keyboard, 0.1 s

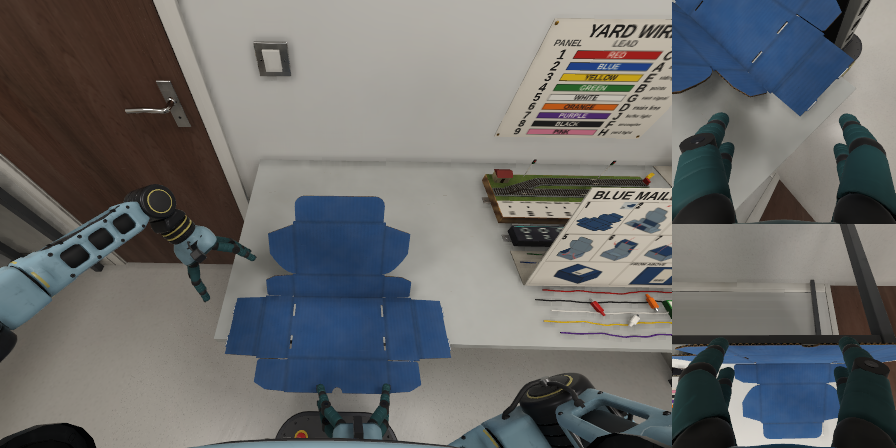R 36 679 72, -1 65 76, -100 0 -1, 112, tips 19 -66 131, 19 66 131, -19 66 131, -19 -66 131. L -256 619 320, 43 88 -20, -72 21 -66, 112, tips 18 66 132, 19 -66 131, -19 -66 131, -19 66 131. Base. Head 1 53. Camera 1504, 0 80 60, 100 0 0

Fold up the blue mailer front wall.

R> a1 f17 w3 i3 L> f2 s9 i2 e3 j2
